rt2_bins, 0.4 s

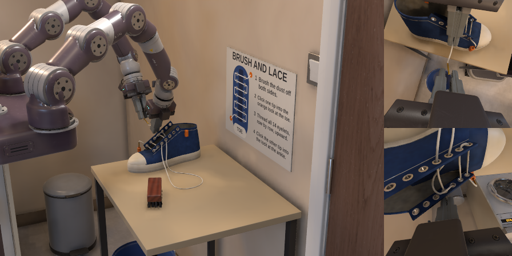R 491 48 114, -3 42 -91, -100 1 3, 1. L 493 136 137, 2 -47 -88, -100 3 -3, 12. Base. Camera -353 -1557 782, 50 80 -35, 85 -53 -1

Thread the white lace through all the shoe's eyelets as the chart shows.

0 128 129 128 128 111 120 255 128 130 128 128 128 128 190 128 128 128
